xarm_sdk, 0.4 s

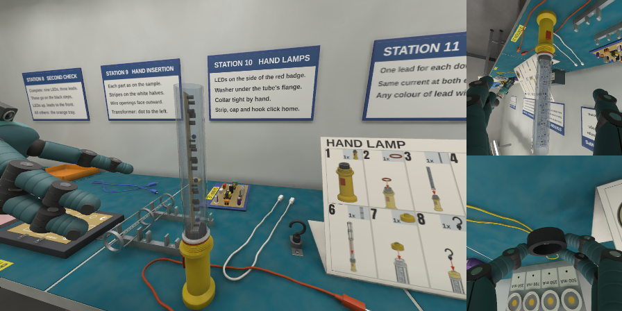R 355 -649 92, 44 -26 -86, 50 87 0, 42, tips 0 -28 145, 12 34 147, -12 29 147. L 397 155 209, 28 -82 -50, 95 32 0, 126, tips 0 75 146, 12 -74 147, -12 -74 147. Base. Camera 201 -1 284, 98 -1 -20, -1 -100 0
right.set_servo_cartesian([355.0, -649.0, 91.9, -179.8, 30.7, 150.1])
right.set_gripper_position(286)
right.move_thumb(0.0, -28.1, 144.6)
right.move_index(11.5, 33.7, 146.7)
right.move_middle(-11.5, 29.0, 146.6)
left.set_servo_cartesian([397.2, 154.8, 208.9, -179.8, 59.8, 108.9])
left.set_gripper_position(850)
left.move_thumb(0.0, 75.4, 146.0)
left.move_index(11.5, -74.4, 146.9)
left.move_middle(-11.5, -73.9, 146.7)
base.move(0.0, 0.0, 0.0)

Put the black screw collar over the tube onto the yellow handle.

right.set_servo_cartesian([355.0, -649.0, 99.8, -179.9, 30.6, 150.1])
right.set_gripper_position(188)
right.move_thumb(0.0, -12.2, 139.8)
right.move_index(11.5, 21.7, 144.5)
right.move_middle(-11.5, 13.0, 142.5)
left.set_servo_cartesian([397.3, 154.6, 208.5, -179.8, 59.8, 109.0])
left.move_thumb(0.0, 74.5, 146.1)
left.move_index(11.5, -74.3, 147.0)
left.move_middle(-11.5, -74.0, 146.9)
base.move(0.1, 0.1, 0.0)
